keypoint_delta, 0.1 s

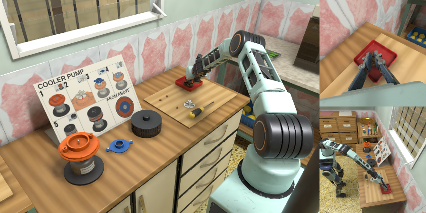R 191 735 1294, -10 67 74, 99 -1 14, 13. Base. Camera 1637, 2 59 81, 100 -3 0

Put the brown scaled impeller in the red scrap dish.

R501500500475501497521500504 B500500500
